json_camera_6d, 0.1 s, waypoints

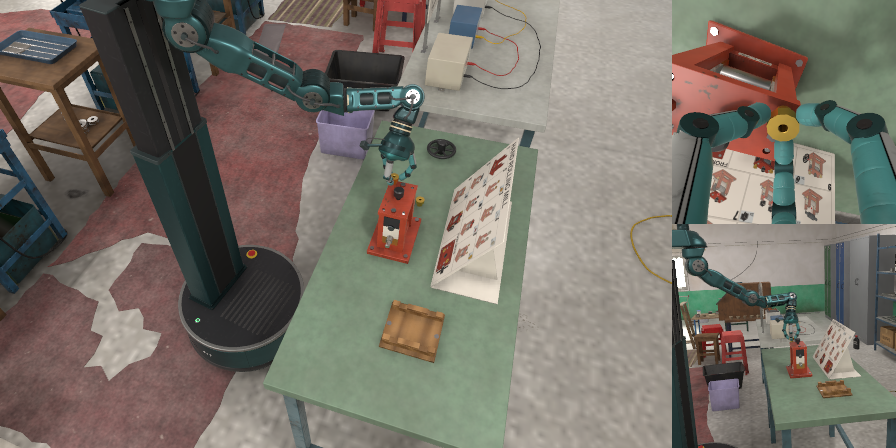R 172 -141 1487, 2 66 75, 49 -66 57, 27, tips 0 -22 153, 18 11 152, -19 11 152. Base. Camera 1233, -2 -66 -75
{"arm": {"position": [0.172, -0.141, 1.487], "rotation": [-0.874, -0.355, 0.332, 0.486, -0.662, 0.571], "gripper": 0.027, "thumb": [0.000, -0.022, 0.153], "index": [0.018, 0.011, 0.152], "middle": [-0.019, 0.011, 0.152]}, "base": [0.000, 0.000, 0.000]}

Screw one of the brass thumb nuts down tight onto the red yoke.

{"arm": {"position": [0.171, -0.142, 1.486], "rotation": [-0.993, 0.098, -0.060, -0.113, -0.748, 0.654], "gripper": 0.031, "thumb": [0.000, -0.024, 0.152], "index": [0.020, 0.012, 0.151], "middle": [-0.020, 0.012, 0.151]}, "base": [-0.001, 0.000, 0.001]}
